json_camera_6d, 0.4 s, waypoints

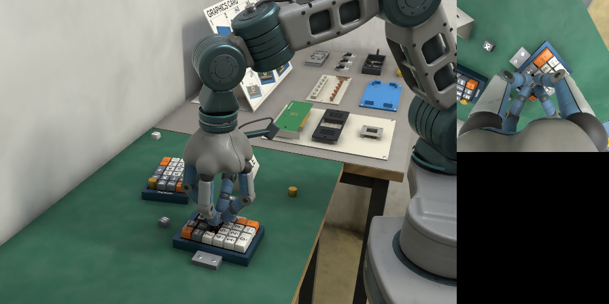R -18 101 840, -1 89 46, -36 42 -83, 11, tips 0 -15 156, 15 0 157, 0 15 156, -16 0 156. Base. Camera 530, 1 -89 -46
{"arm": {"position": [-0.018, 0.101, 0.840], "rotation": [0.933, 0.175, -0.315, -0.360, 0.425, -0.831], "gripper": 0.011, "thumb": [0.000, -0.015, 0.156], "index": [0.015, 0.000, 0.157], "middle": [0.000, 0.015, 0.156], "ring": [-0.016, 0.000, 0.156]}, "base": [0.000, 0.000, 0.000]}

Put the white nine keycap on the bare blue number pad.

{"arm": {"position": [-0.017, 0.104, 0.841], "rotation": [0.933, 0.175, -0.315, -0.360, 0.425, -0.831], "gripper": 0.019, "thumb": [0.000, -0.020, 0.157], "index": [0.019, 0.000, 0.157], "middle": [0.000, 0.020, 0.157], "ring": [-0.021, 0.000, 0.157]}, "base": [0.000, 0.000, 0.000]}
